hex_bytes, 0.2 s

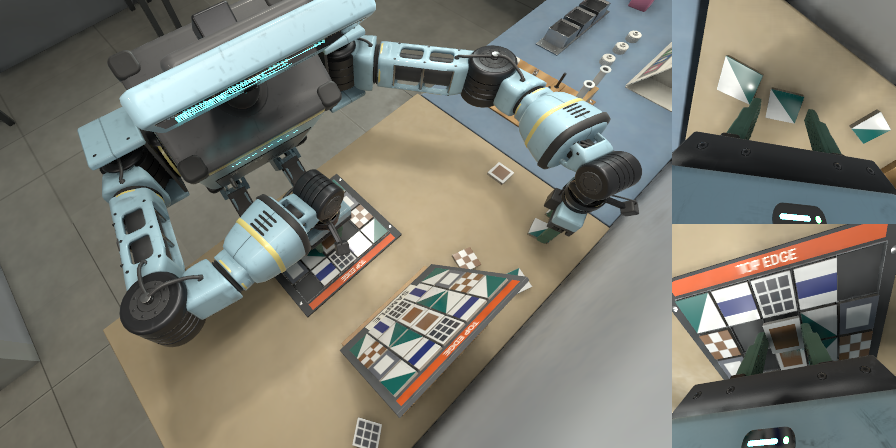R -66 732 310, 0 100 0, -76 0 -65, 47. L 445 740 334, 1 100 0, -54 0 -84, 62. Base. Camera 774, -6 90 43, 100 7 0

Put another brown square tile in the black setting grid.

7FE802863800800800A4F80380F8838027FC8326FC800800800
